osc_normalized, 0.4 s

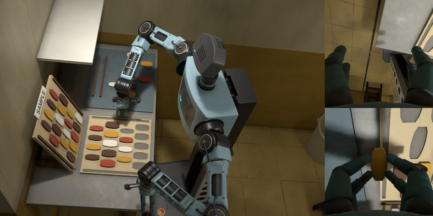R 345 -246 62, -1 0 -100, 22 98 0, 23, tips 18 -19 131, 19 20 131, -19 20 131, -19 -20 131. L 322 271 171, 0 0 -100, 0 -100 0, 112, tips 19 66 131, 19 -66 131, -19 -66 131, -19 66 131. Base. Camera 524 830 1628, -20 -55 -81, -97 20 11

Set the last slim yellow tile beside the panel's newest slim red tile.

[-0.051, 0.365, -0.033, 0.000, 0.000, 0.000, 0.85, 0.000, 0.000, 0.000, 0.000, 0.000, 0.000, 0.000, 0.000, 0.000, 0.000, 0.000, 0.000, -0.001, 0.002, 0.000, 0.000, 0.000, 0.000, -1.00, 0.000, 0.000, 0.000, 0.000, 0.000, 0.000, 0.000, 0.000, 0.000, 0.000, 0.000, 0.000, 0.000, 0.000, 0.000]
